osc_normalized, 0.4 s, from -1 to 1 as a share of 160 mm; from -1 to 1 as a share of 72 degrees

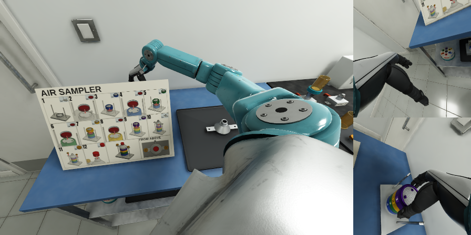R 617 -418 967, -1 0 -100, 100 8 0, 84, tips 15 -4 125, 21 95 126, 4 95 125. L 364 196 892, -6 0 -100, -100 0 6, 96, tips 15 12 123, 21 -106 124, 4 -106 125. Base. Head -53 46. Camera 118 -64 1361, 42 -55 -72, -80 -61 0

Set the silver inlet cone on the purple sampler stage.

[-0.028, -0.005, 0.153, 0.000, 0.000, 0.000, -0.72, 0.000, 0.009, 0.000, 0.000, 0.000, 0.000, 0.000, 0.000, 0.000, 0.000, 0.000, 0.000, 0.000, 0.000, 0.000, -1.00, 0.000, 0.000, 0.000, 0.000, 0.000, 0.000, 0.000, 0.000, 0.000, 0.000, 0.000, 0.000, 0.000, 0.000]
